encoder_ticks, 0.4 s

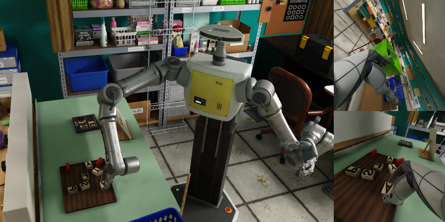R joints 79 41 -115 77 -101 86 16, 581 -342 32, 32 -28 -91, -65 -76 0, 25, tips 14 21 134, 16 76 136, 7 47 80, -11 44 71. L joints -3 36 50 128 -109 60 -88, 484 439 467, 74 -67 12, -67 -70 24, 104, tips 9 10 133, 25 -112 135, 6 -113 135, -11 -113 131. Torso joints 789. Base. Camera 1507 389 1199, -77 -35 -53, -44 90 6
2948,2516,742,2920,896,3021,2233,25,14,21,134,16,76,136,7,47,80,-11,44,71,2009,2460,2616,3501,811,2733,1050,104,9,10,133,25,-112,135,6,-113,135,-11,-113,131,789,0,0,2048

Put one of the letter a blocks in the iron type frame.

2952,2518,743,2925,898,3024,2234,8,15,37,131,18,61,133,7,47,74,-11,44,66,2009,2460,2616,3501,811,2733,1050,104,9,10,133,25,-112,135,6,-113,135,-11,-113,131,789,0,0,2048
